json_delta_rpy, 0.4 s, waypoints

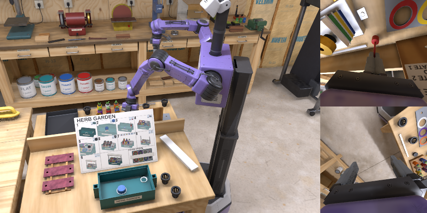R 430 -385 312, 0 0 -100, 0 100 0, 94. L 516 152 86, 6 42 -91, -99 13 0, 4. Base. Camera 187 1414 1152, 9 -81 -59, -99 -14 4

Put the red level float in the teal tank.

{"right": {"position": {"x": 0.0, "y": 0.2, "z": 0.1}}, "left": {"position": {"x": 23.7, "y": 11.0, "z": 136.8}, "rotation": {"roll": 0.3, "pitch": -0.2, "yaw": 4.1}, "grip": 0.00}}
